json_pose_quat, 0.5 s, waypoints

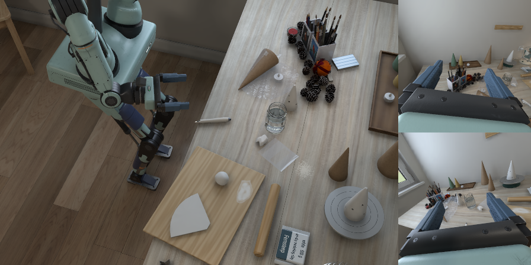R 310 -272 256, 92 40 -7, 39 -91 -12, 94. L 341 302 386, 97 -21 -8, -22 -96 -16, 94. Camera 676 -1213 1435, -19 55 -81, 95 30 -2
{"right": {"position": [0.310, -0.272, 0.256], "rotation": [0.177, -0.724, -0.105, -0.659], "gripper": 0.094}, "left": {"position": [0.341, 0.302, 0.386], "rotation": [0.018, 0.722, -0.137, 0.678], "gripper": 0.094}}

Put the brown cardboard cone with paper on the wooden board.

{"right": {"position": [0.306, -0.164, 0.241], "rotation": [0.291, -0.645, -0.377, -0.598]}}
